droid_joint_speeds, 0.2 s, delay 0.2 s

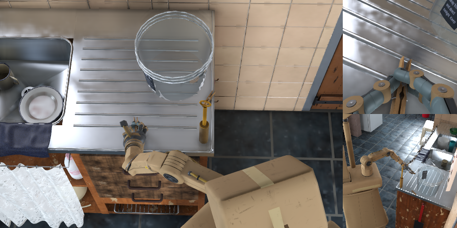R joints -20 80 64 104 -52 34, 562 18 914, 64 -51 -57, -40 -86 32, 0, tips 0 -7 121, 10 1 120, -10 12 124. Torso joints 543. Camera -147 428 2680, 34 -27 -90, -68 -73 -3

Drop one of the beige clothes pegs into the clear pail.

[0.09, -0.72, 0.41, 0.17, 0.02, -0.26, 1.00, 0.000, 0.000, 0.000, 0.000, 0.000, 0.000, 0.000, 0.000, 0.000, 0.000]
